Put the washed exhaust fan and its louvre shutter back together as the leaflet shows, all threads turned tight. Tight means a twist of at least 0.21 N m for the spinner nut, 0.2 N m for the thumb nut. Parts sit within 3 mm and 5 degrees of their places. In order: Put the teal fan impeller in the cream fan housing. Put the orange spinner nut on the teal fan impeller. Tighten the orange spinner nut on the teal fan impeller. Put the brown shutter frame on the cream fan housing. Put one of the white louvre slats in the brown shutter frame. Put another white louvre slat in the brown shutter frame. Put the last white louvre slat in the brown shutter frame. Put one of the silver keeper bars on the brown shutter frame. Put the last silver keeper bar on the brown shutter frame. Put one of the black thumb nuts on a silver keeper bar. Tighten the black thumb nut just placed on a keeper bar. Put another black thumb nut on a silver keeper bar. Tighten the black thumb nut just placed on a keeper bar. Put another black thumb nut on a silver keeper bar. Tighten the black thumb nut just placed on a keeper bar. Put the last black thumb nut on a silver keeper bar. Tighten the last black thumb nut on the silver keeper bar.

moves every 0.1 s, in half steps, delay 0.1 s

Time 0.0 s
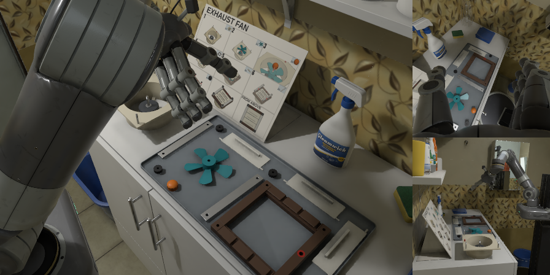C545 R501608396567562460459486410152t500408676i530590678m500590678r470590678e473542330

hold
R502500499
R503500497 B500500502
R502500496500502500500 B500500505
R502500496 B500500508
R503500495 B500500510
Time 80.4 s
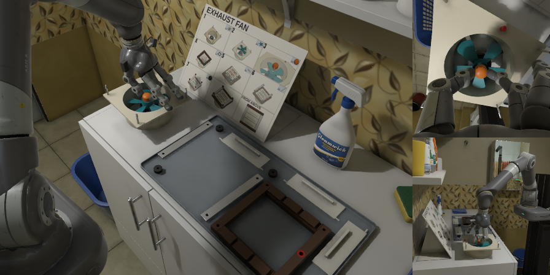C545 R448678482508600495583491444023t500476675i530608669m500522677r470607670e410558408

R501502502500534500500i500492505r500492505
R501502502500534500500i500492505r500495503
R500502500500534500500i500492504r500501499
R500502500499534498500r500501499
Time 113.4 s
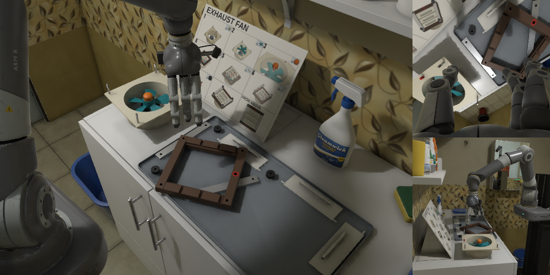C545 R483660452504600492505492400119t500427683i530610669m500569685r470609670e419545395

Rt500484494i500506495r500509492
Ri500504496
R500498500t500501497i500503497m500497498
R497490503501498502500t500511499m500489500
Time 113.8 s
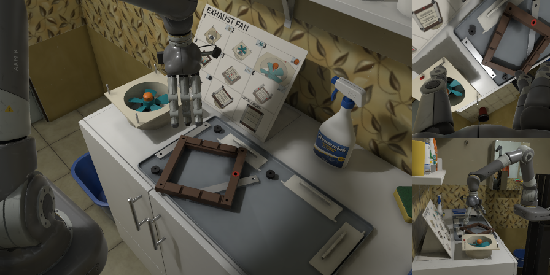C545 R483660452504600492505492400152t500408677i530622660m500588678r470624657e419545395

R494486505503494500500t500511499m500489500
R491488508504492499500t500509499m500489500
R488492510506490501500t500507499m500489499
R486494511507488502500t500507499m500489499
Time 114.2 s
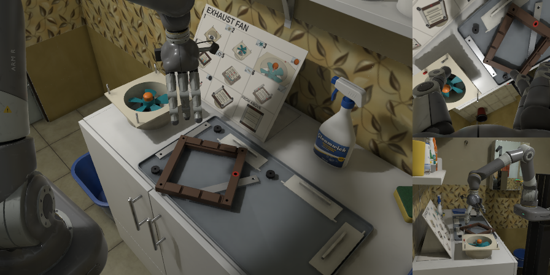C545 R481657454504600496510495401128t500422676i530622660m500573678r470624657e418543392

R484496513508486501500t500507500m500489500
R483498514507486499500t500507500m500488500
R481500515507486499500t500507500m500487500
R481500515507486499500t500508500m500488500
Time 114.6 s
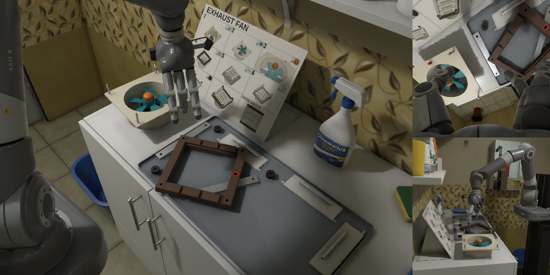C545 R478657456504600501520500402109t500428676i530622660m500561678r470624657e418541390

R483500514507484499500t500509500m500488500
R481502515506484501500t500509500m500488500
R480502516506484501500t500510500m500488500
R481502518504484499500t500510500m500488500
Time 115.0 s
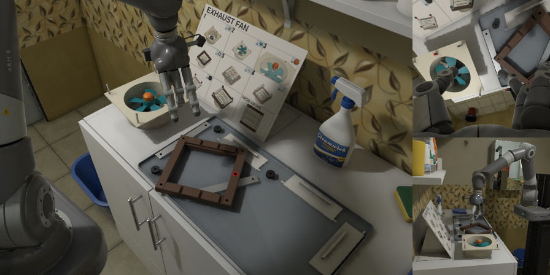C545 R473657461504600507533505406083t500438676i530622660m500545678r470624657e418539388

R480502516502484499500t500510500m500488500
R480504516502484499500t500510500m500489500
R481504518503484500500t500510500m500495500
R481504518503484500500t500511500m500496500
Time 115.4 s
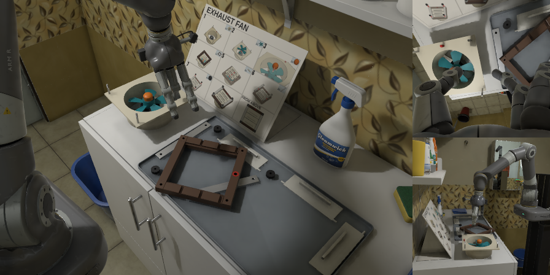C545 R469658464504600509545506411060t500449676i530622660m500532678r470624657e417540388

R483504517502484499500t500512500m500498500
R480504516499484498500t500512500
R478504518499484498500t500512500
R481506518500484500500t500504499i500502498m500492498r500499501
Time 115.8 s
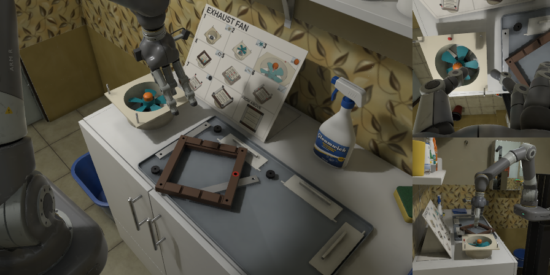C545 R465659468504600509554506416047t500460676i530622660m500531678r470624657e417540389

R481506518500484500500t500502499i500503497m500499500r500501500
R481506518499484498500t500505499m500495499r500500501
R480506516497484497500t500512498i500500499m500488497r500495505
R480506516497484497500t500500501i500504496m500502500r500499501
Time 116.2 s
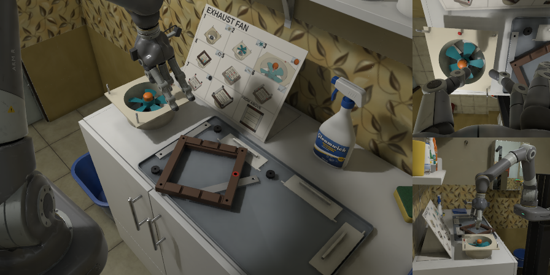C545 R460660472504600508566504425033t500468675i530620661m500524677r470624658e416542392

R481508518496484498500t500500501i500503497m500506501
R481508518496486498500t500497501i500503497r500503497
R481508518496486498500i500503497
R481508515495486497500i500503497
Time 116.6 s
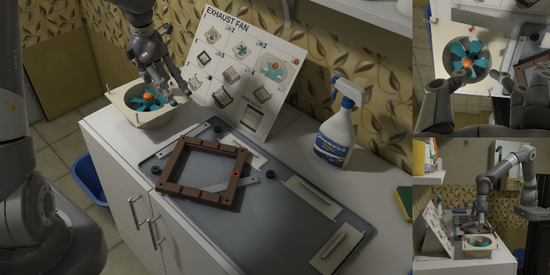C545 R456662476504600506574500433038t500468676i530617664m500530678r470622659e414545395

R483508517493486498500i500504497r500503497
R483510517493486498500r500504496
R484510515493486498500
R484510513493488498500i500505496
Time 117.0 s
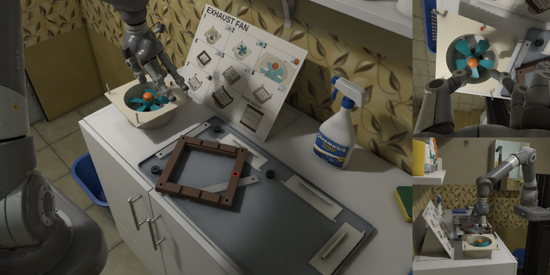C545 R452664479506600501581495441039t500468676i530620662m500530678r470622660e413548399

R487510513493490498500i500505496
R489512512494490499500i500504496r500503497
R489512509496492498500
R492514506496494498500i500503498
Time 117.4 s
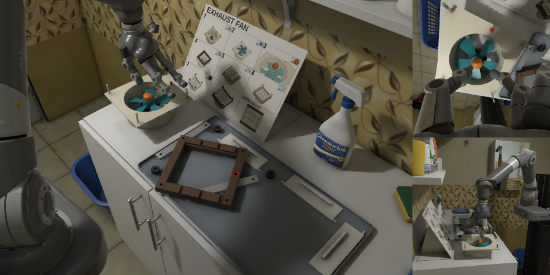C545 R449667482508600497585492447039t500468676i530622660m500530678r470621660e412552403

R492514506497494500500i500503497
R497514505
R500510500
R500504500500500500500r500503497
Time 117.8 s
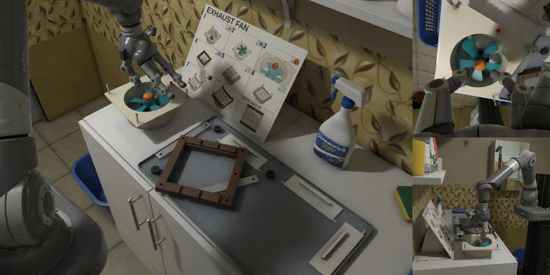C545 R448669483508600495586491450039t500468676i530624657m500530678r470621660e411554405

R500500500
hold
Rr500503497
R502504499
R500514500
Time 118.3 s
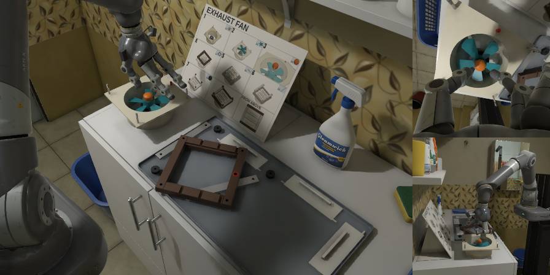C545 R448669483508600495586491450039t500468676i530625657m500530678r470620661e411554405

R500524500r500503497
R500528500
R502526499r500503497
R502520499r500507494
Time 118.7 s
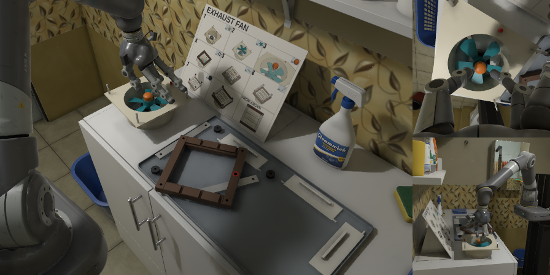C545 R448675483508600495586491450039t500468676i530625657m500530678r470618663e412556407

R500514500
R500510500
R500506500r500503497
hold
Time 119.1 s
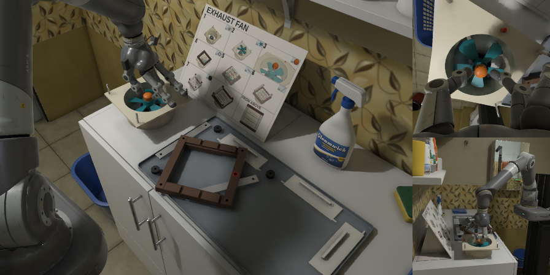C545 R449678483508600495586491450039t500468676i530625657m500530678r470624657e412557408

R500500500
Rt500505500m500496501
hold
Rt500505500m500496500
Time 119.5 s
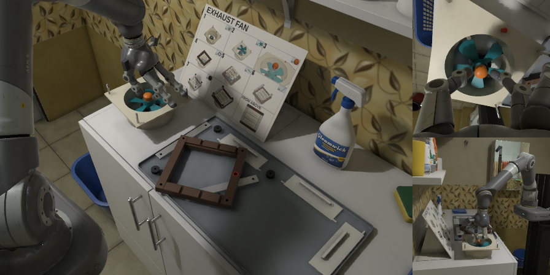C545 R448678483508600495586491450036t500469676i530625657m500529678r470624657e412557408

Rt500505500m500494500
Rt500505500m500494500
Rt500505500
Rt500503499m500495498
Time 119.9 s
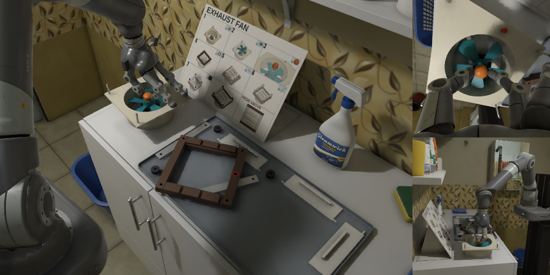C545 R448678483508600495586491450026t500474676i530625657m500524679r470624657e412557408

Rt500512496i500495504m500482493r500495504
Rt500520492i500493506m500469486r500493506
Rt500524490i500493506m500465483r500493506
R500500500i500492506r500492506
R500504500t500524490i500492506m500465483r500492506
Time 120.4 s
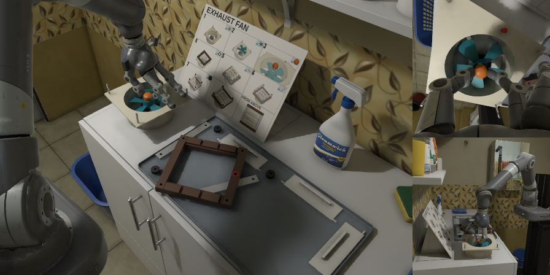C545 R448678483508600495586491450023t500476676i530618662m500522678r470618662e412557408

R500504500500504500500i500492506r500492506
R500504500500514500500i500492505r500492505
R500504500500522500500i500492505r500492505
R500502500500526500500i500492505r500492505
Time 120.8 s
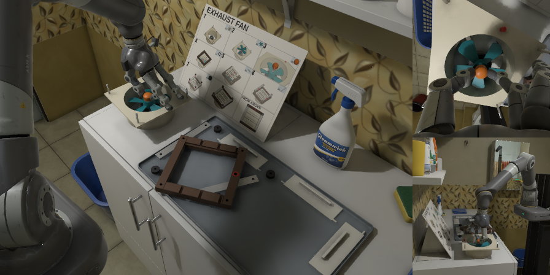C545 R448678483508600495583491446023t500476675i530610668m500522678r470610668e411558408

R500502500500524500500i500492505r500492505
Ri500492504r500493504
hold
hold
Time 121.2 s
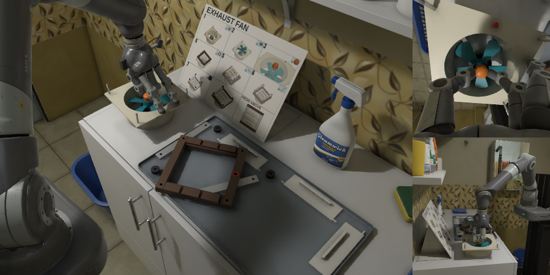C545 R448678483507600494575491434022t500477675i530600674m500522678r470600674e410559409

R504502502499512498500t500522491i500497501m500464483r500498500
R504502502499520498500
R504500502500522500500r500498501
R504500502500520500500r500498501
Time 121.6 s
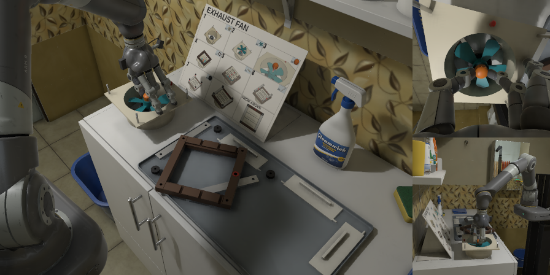C545 R448679483507600493569490428022t500477675i530595676m500522678r470597675e409560410

R504500502500514500500
hold
hold
R503500500502518499500
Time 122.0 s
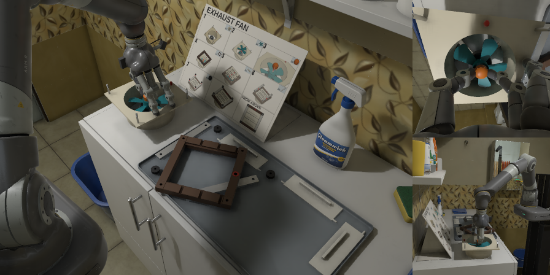C545 R448679483506600492564491424022t500477675i530595676m500522678r470595676e409560410

R503500500502532499500
R503500500500524500500
hold
hold
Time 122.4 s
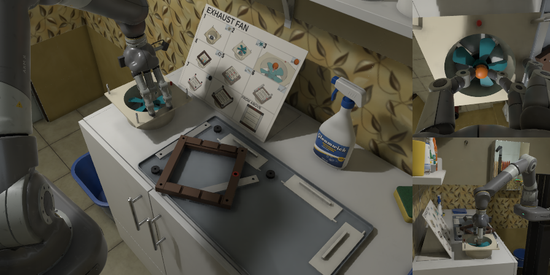C545 R448679483505600492553491416023t500477675i530595676m500523678r470595676e408561411

R503500500500520500500
R504500502500532500500
R507500502499524498500
R506500501
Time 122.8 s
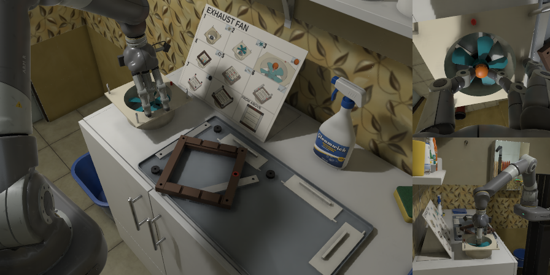C545 R448679483503600491541491409022t500477675i530595676m500522678r470595676e408562411

hold
R506500501502502499500
hold
hold
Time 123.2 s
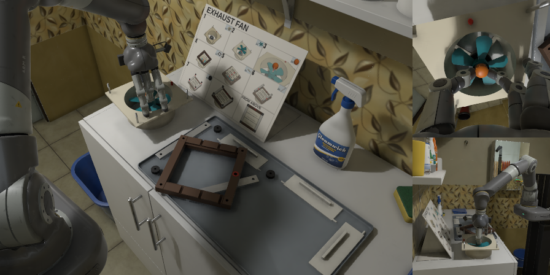C545 R448679483504600491540491409022t500477675i530595676m500522678r470595676e407562411

Rt500517494m500472488
Rt500506498m500490497
Rt500499500m500501500
Rt500498500m500502500
Rt500497500m500503500
Rt500496500m500503500
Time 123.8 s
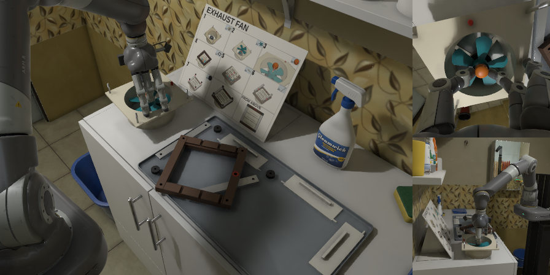C545 R448679483504600491539491409027t500475675i530595676m500525678r470595676e408562411

Rt500493500i500514493m500505500r500512493
Rt500493501i500520489r500516491
Rt500496501i500522486r500524485
Ri500515489r500519487
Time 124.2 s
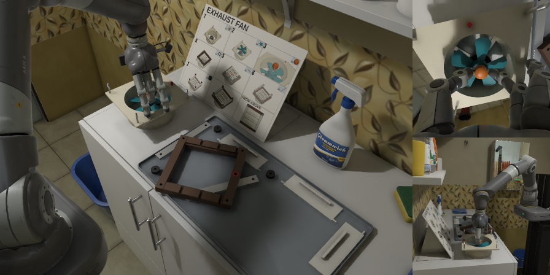C545 R449679483504600491539490408038t500468676i530610669m500530678r470607670e408562412

Ri500511491
Ri500507494r500507494
Ri500505496
hold
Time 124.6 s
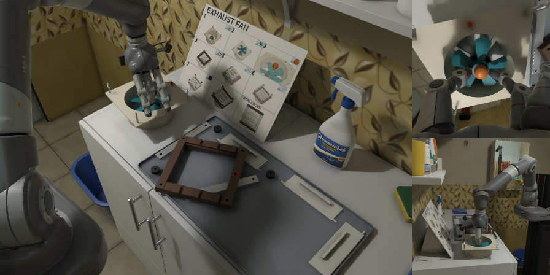C545 R449679483504600491539490408039t500468676i530622659m500530678r470622659e408562411

hold
R502478499
R502454499
R500442500
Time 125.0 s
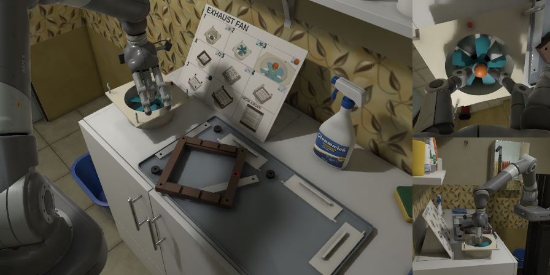C545 R449674483504600492539491408039t500468676i530625657m500530678r470624657e408560410

R497444500
R498456501
R500468500
R502484499
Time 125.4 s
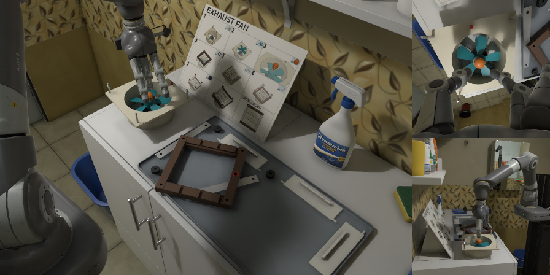C545 R449664483504600492539491408039t500468676i530625657m500530678r470624657e407556406

hold
hold
hold
Rt500491503i500495504m500509502r500496504
Rt500472506i500485512m500528505r500485511
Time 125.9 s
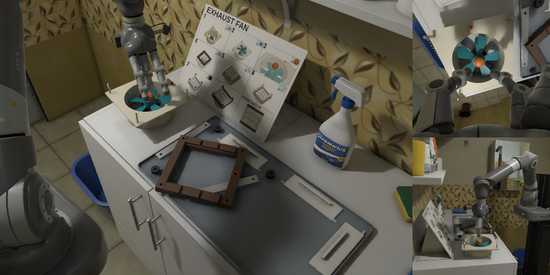C545 R449663483504600491539491408041t500467677i530624657m500531679r470624658e408556406

Rt500453503i500474517m500542503r500474517
Rt500448498i500472517m500550498r500471517
Rt500464495i500478511m500536495r500479511
Rm500521495
